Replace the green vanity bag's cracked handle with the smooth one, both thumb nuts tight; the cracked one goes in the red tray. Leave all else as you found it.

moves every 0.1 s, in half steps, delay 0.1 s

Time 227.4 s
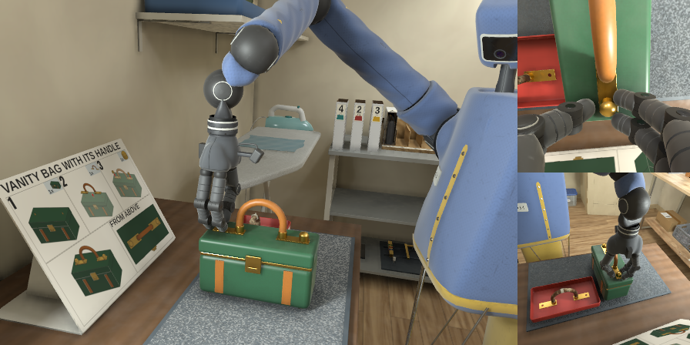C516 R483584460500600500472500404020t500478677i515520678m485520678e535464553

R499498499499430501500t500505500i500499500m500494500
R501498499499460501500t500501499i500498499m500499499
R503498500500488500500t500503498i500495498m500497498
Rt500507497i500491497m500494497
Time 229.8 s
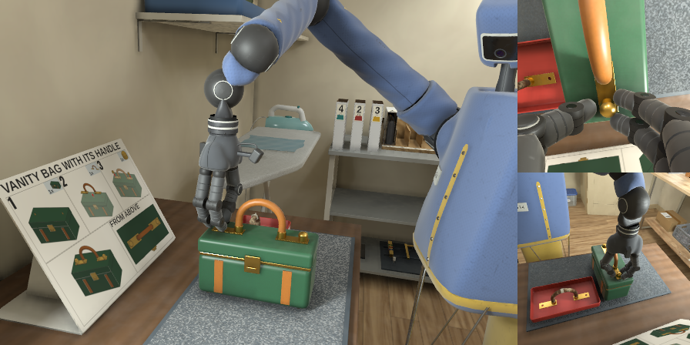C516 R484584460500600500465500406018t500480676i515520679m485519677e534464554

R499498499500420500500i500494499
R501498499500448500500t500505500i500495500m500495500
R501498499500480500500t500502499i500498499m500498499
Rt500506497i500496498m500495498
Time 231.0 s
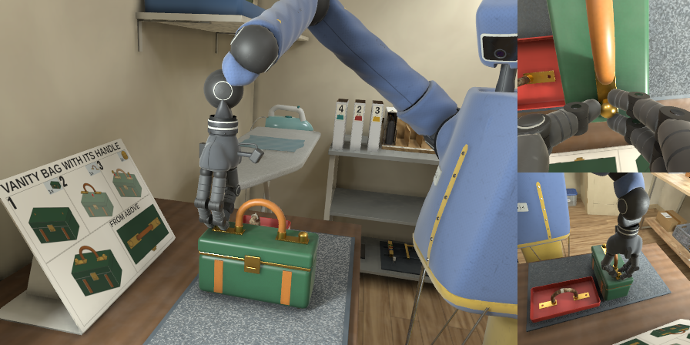C516 R484584460500600500452500412006t500485676i515514678m485515678e533466556

R503496497501584499500t500510496
R503496497500560500500t500505498i500496499m500496499
Rt500500499i500501500m500500501
Rt500498500i500502500m500502500
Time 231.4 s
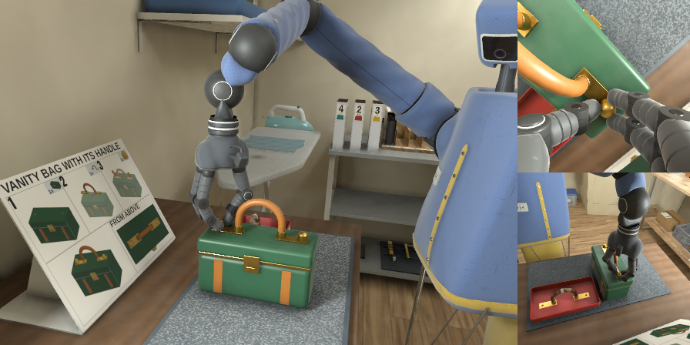C516 R484584459500600500410500456006t500485676i515513678m485515678e528473558

Rt500497500i500503500m500503500
R501498499500482500500t500496500i500504499m500504499
R501498499500452500500e511482489
R500498500500426500500i500503500m500503500
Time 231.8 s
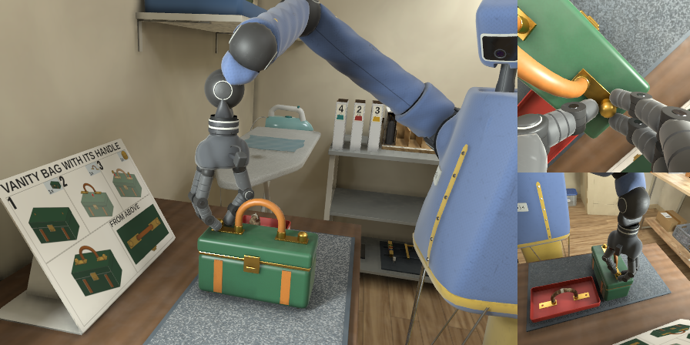C516 R484584460500600500412500452013t500482676i515517678m485518678e528472558

R500496500501412501500t500499500m500501500
R500500500501406501500t500499500e523470483
R499498499500402500500t500498500i500501500
R499498499500406500500t500504500i500495500m500495500e523472483
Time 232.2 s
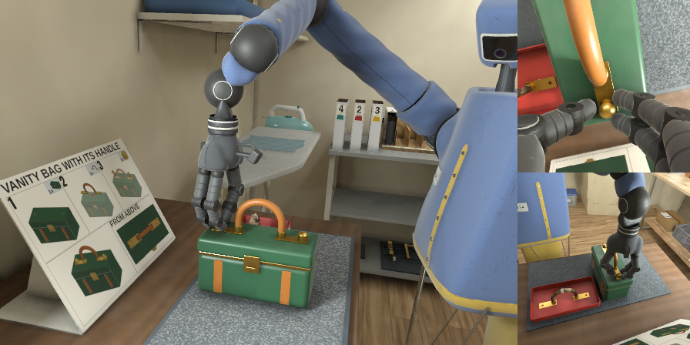C516 R484584460500600500458500409018t500480676i515519678m485520678e533465555

R499498499499416501500t500504500i500495500
R499498499499436501500
R501498499500468500500i500499500m500499500
R501498499500490500500t500503499i500498499m500498499
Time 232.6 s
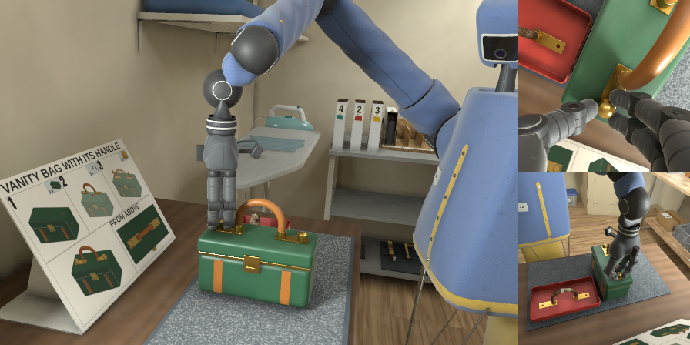C516 R483584460500600500520500402011t500482676i515515678m485516678e538460552

Rt500506497i500495498m500495498
R503496500500512500500t500504499i500497499m500497499e499502499
R504496499500542500500t500504499i500497499m500497499
R506496497500570500500t500505498m500495498
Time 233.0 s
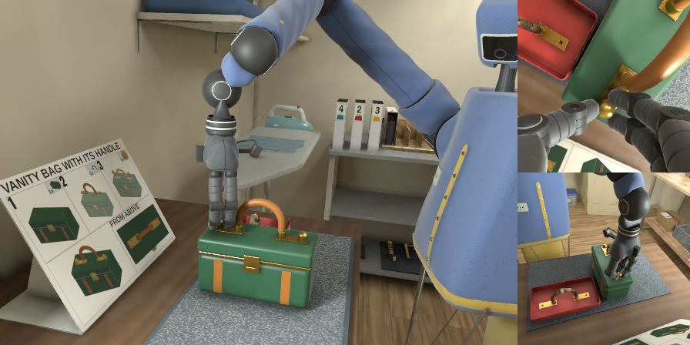C516 R483584460500600500520500402009t500483676i515514677m485516678e538459551

R504498499500586500500t500507497i500497499e475532514
R504498499501596499500t500508496i500495498m500493497
R506496497501598499500t500508496m500493497e473536513
R504496496500596500500t500508497i500494498
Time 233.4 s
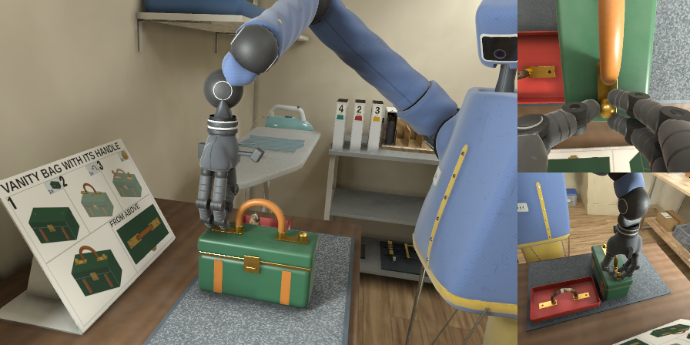C516 R484584460500600500459500409008t500484675i515514677m485515677e533466555

R504496496500588500500t500509497i500493498m500492497e477532508
R503496497500572500500t500506498i500495498m500494498
R503496497500538500500t500502499i500499499m500498499
Rt500499500i500501500m500501500
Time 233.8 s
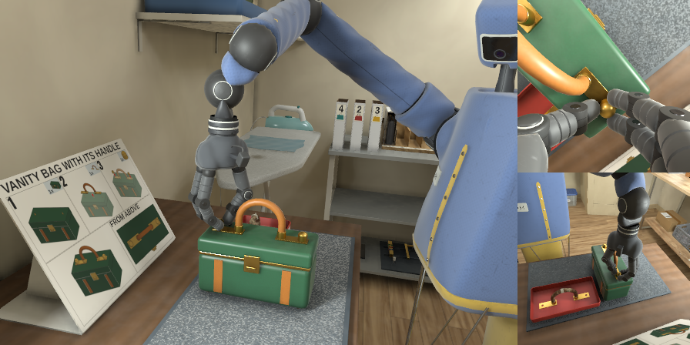C516 R484584460500600500412500453007t500484676i515513677m485515677e528472558

Rt500498500i500503500m500502500
Rt500497500i500503500m500503500
hold
Rt500499500
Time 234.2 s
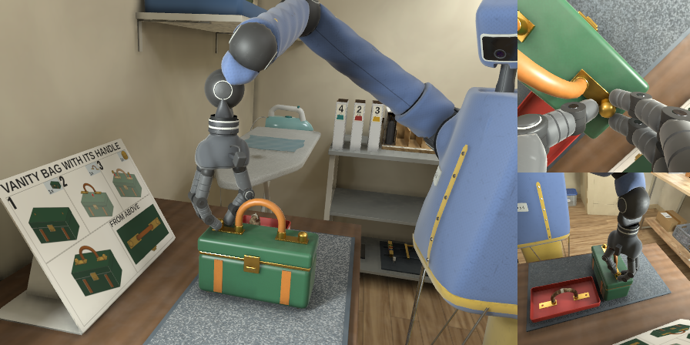C516 R484583460500600500410500457013t500482676i515516677m485518678e528473558

R501498499500494500500
R501498499500466500500
R500498500501436501500t500499500i500502500m500501500e514478486
R500498500501416501500t500498500i500503500
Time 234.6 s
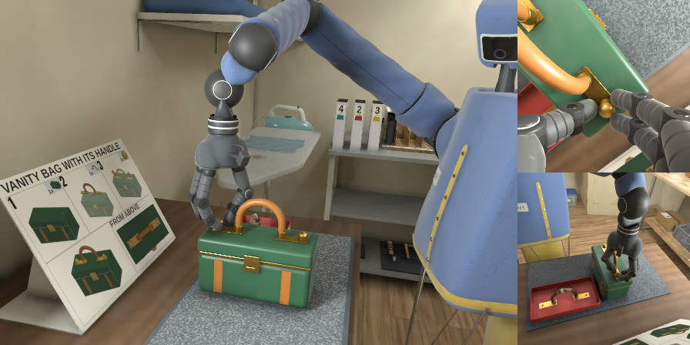C516 R484584460500600500419500441014t500481676i515517677m485519678e529472558

R501498499500406500500m500501500e520470483
R500500500500404500500t500498501i500502501
R499498499500404500500t500502501i500498501m500498501e524470482
R499498499499412501500t500503501i500496501m500496501
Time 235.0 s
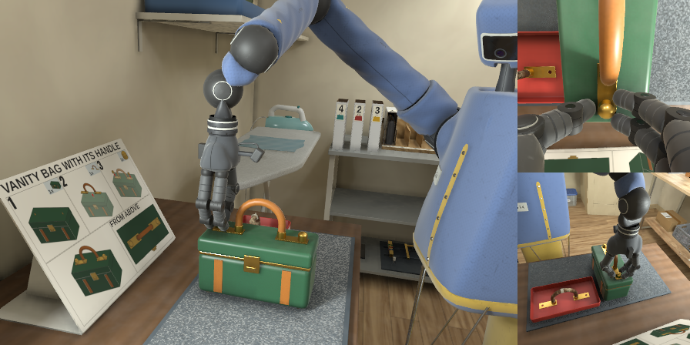C516 R484584460500600500478500403019t500479676i515520678m485520678e534465554

R499496499499426501500t500505500i500495500
R499496499500454500500t500502500i500498500m500498500
R501498499500482500500t500504499i500497499m500497499
Rt500508497i500494498m500494498
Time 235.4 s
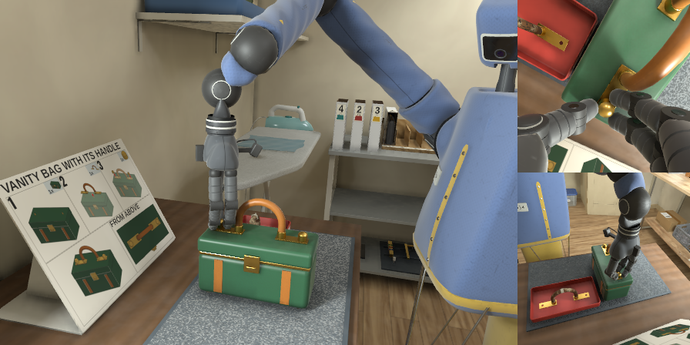C516 R483584460500600500524500403012t500482677i515516678m485516679e538460551

R503498497501504501500t500512495i500491496m500491496
R503498497501530501500e493508499
R503498497500560500500t500511495m500491496
R504496499500582500500t500511496i500493498m500491497e475530517
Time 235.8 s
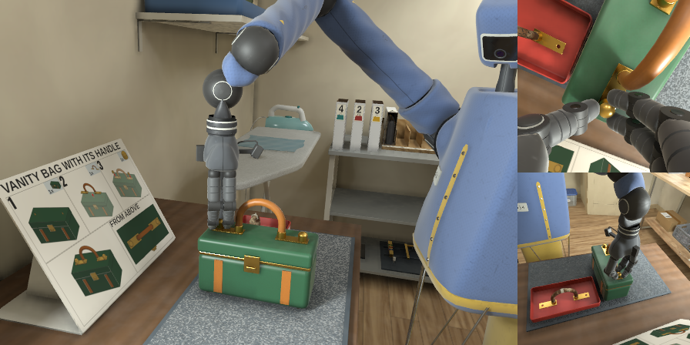C516 R483584460500600500508500400007t500484676i515513677m485515678e538460551

R504496499500594500500
R506496497500596500500e473536516
R506496497500598500500
R504498496500592497500e477532508
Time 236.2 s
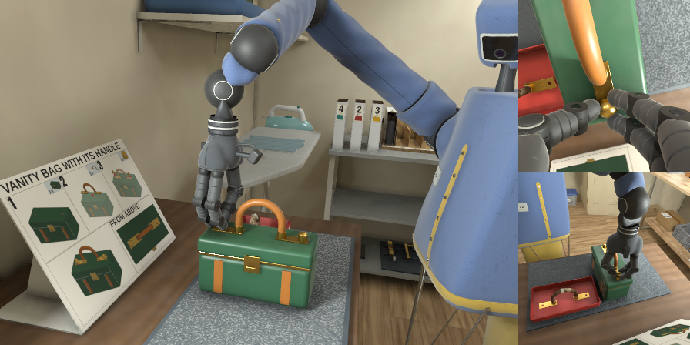C516 R484584460499600500441500419007t500485676i515513678m485515678e532467556

R503496497500580497500t500509496i500493497m500491497
R503496497500552500500t500504498i500497499m500496499
Rt500499500i500501500m500501500
Rt500499500i500502500m500502500
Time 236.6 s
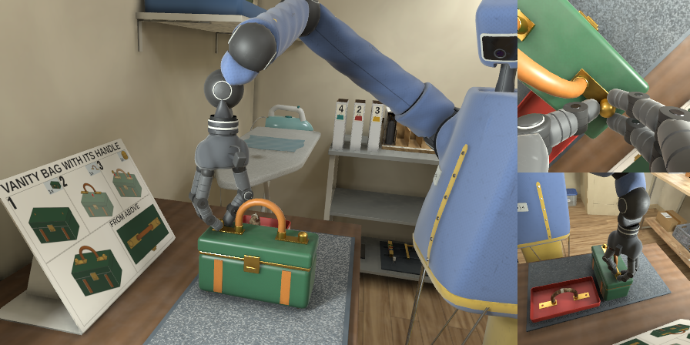C516 R484584460500600500409500458008t500484676i515513678m485515678e528473558

Rt500498500i500503500m500503500
R501498499500476500500t500497500i500504500m500504500
R501498499501446501500t500496500i500504500m500504500e511484489
R500498500501422501500
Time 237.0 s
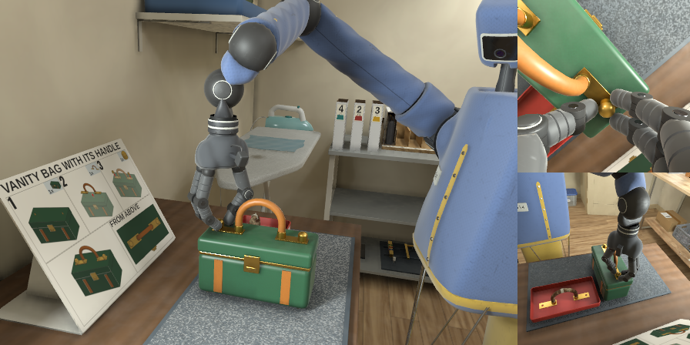C516 R484584460500600500416500446015t500481676i515517678m485519678e528472558

R500498500500410500500i500502500m500501500e521470484
R500500500500404500500t500499500
R500498500500402500500i500501500
R499498499499408501500t500505500i500495500m500494500e521472482
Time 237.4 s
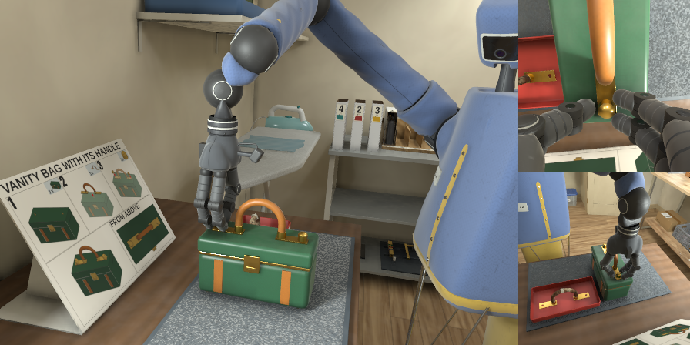C516 R484584460500600500471500404019t500479677i515520678m485521678e533465555

R499496499499420501500i500495500
R499496499501442501500t500505500i500495500m500494500
R501498499500472500500t500501499i500499499m500498499
Rt500505498i500497499m500496498
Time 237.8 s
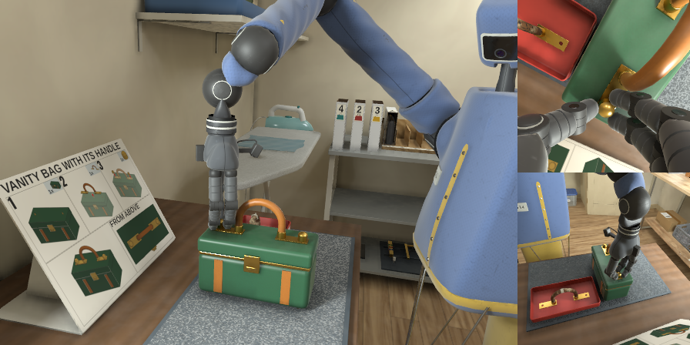C516 R483584460500600500523500403011t500482677i515515678m485516679e538459551

Rt500509496i500494498m500493497
R503498497500518500500t500507497i500495498m500495498
R503498497500548500500t500507497m500494498
R504498499500574500500t500508498m500494498e480526511
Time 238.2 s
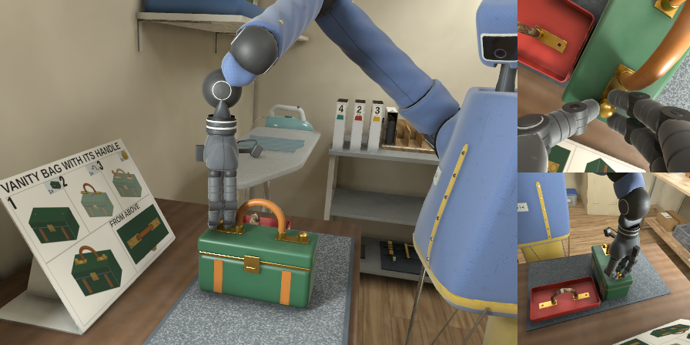C516 R483584460500600500513500401008t500484676i515514677m485515678e537460552

R504496499500590500500t500509497i500495498m500493497
R506496497500596500500t500510496i500494498m500492497
R504498496501598499500i500493498e472536511
R504496496501594499500m500491497
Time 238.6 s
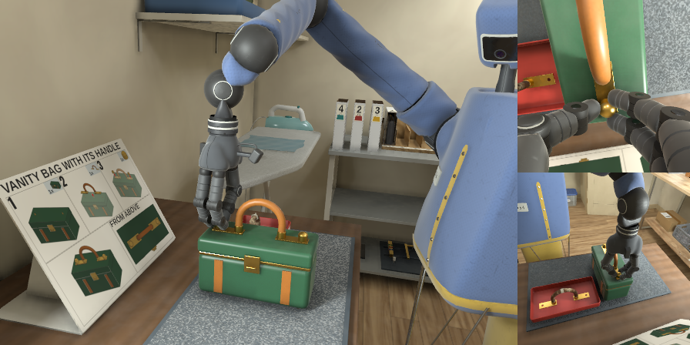C516 R484584460500600499447500415007t500485676i515514677m485515678e532467556

R504496496501586499500e480528506
R503498497500566500500t500506498i500496498m500494498
R503496497500532500500t500501500i500499500m500499500
Rt500499500i500501500m500501500
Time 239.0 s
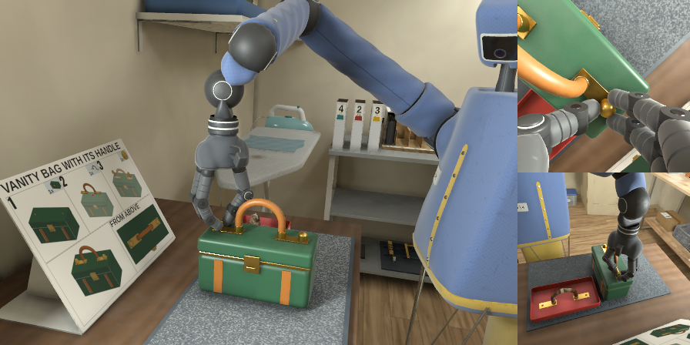C516 R484584459500600500410500457007t500485676i515514677m485515678e528472558

Rt500498500i500503500m500503500
R501498499501486501500t500497499i500504499m500504499
R500498500501458501500t500497500
R501498501500432500500t500498500i500503500e514480492
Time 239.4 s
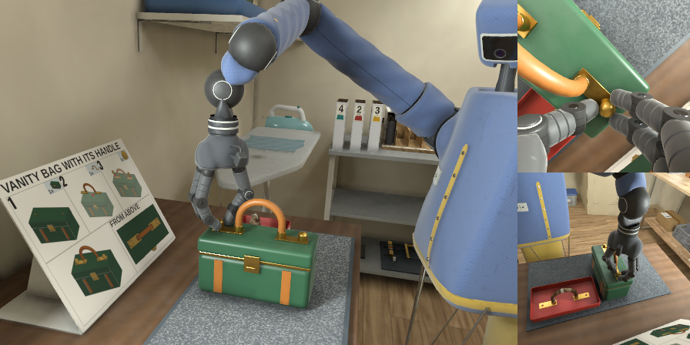C516 R484584460500600500414500450013t500482676i515517677m485518678e528472558

R501498501500414500500t500498500m500502500
R501498499500406500500e521470484
R499498499500404500500i500501501
R499498499499404501500t500504501i500497501m500496501
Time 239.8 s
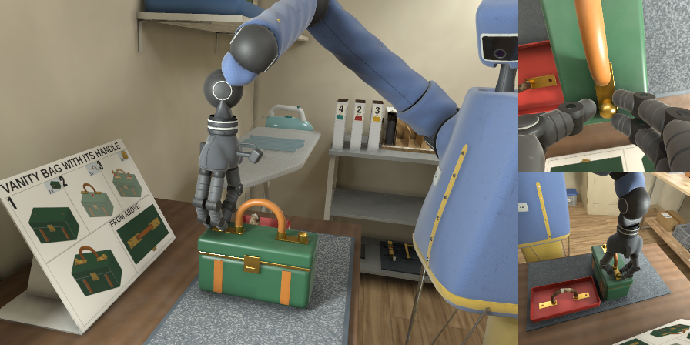C516 R484584460500600500463501407018t500480676i515519677m485520678e533466555

R499498499499414501500t500504501e521474484
R499498499500430500500t500504500i500495500m500496500
R500496497501460501500t500501500i500499500m500499500
Rt500505498i500496499m500496498
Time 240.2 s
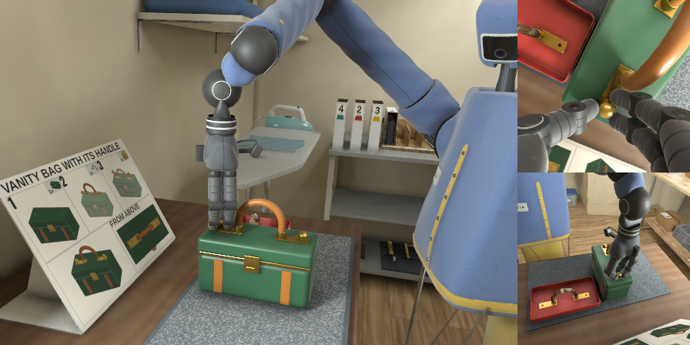C516 R483584460500600500522500402011t500483677i515516678m485517678e538460551

R501498499499498501500t500510496i500494497m500493497
R501498499499506501500i500493497m500492497
R503496500500536500500t500510496
R504496499500566500500m500492497e480524511
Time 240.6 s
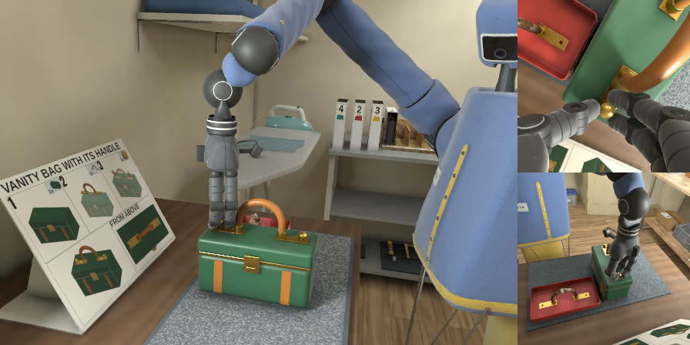C516 R483584460500600500518500402008t500485676i515513677m485516678e538460552

R503496497500584500500m500491497
R506496497500594500500t500510496i500494498m500491497e475534514
R506496497499598499500
R504496496500598497500e475536511
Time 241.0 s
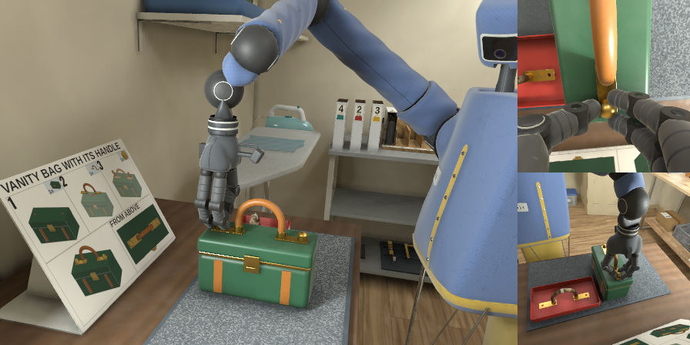C516 R484584460499600500454500411007t500485676i515513677m485516678e533466555

R503496497501590499500
R504496496501576501500t500508497i500495498m500492497
R504496496500546500500t500503499i500498499m500497499
Rt500499500i500501500m500501500
